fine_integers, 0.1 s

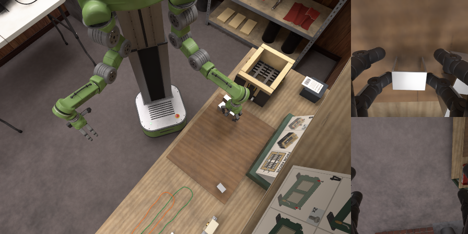R 374 -463 156, 0 0 -100, 89 46 0, 126, tips 18 -74 147, 18 74 147, -18 74 147, -18 -74 147. L 491 384 55, 0 0 -100, -85 -52 0, 58, tips 18 37 146, 18 -37 146, -18 -28 149, -18 28 148. Base. Camera 943 -63 1305, -39 8 -92, 28 96 -3
37420,-46304,15609,16237,26865,10,12610,1842,-7384,14667,1842,7366,14673,-1842,7366,14673,-1842,-7366,14673,49061,38357,5524,-27363,15377,-22,5832,1850,3695,14643,1842,-3738,14646,-1842,-2831,14858,-1842,2825,14850,0,0,0

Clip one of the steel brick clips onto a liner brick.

37420,-46292,15619,16230,26852,-7,12610,1842,-7381,14669,1842,7362,14675,-1842,7362,14675,-1842,-7362,14675,48864,39256,8352,-27363,15375,-41,5835,1850,3677,14642,1842,-3704,14643,-1842,-1744,14650,-1842,1719,14637,-12,4,4
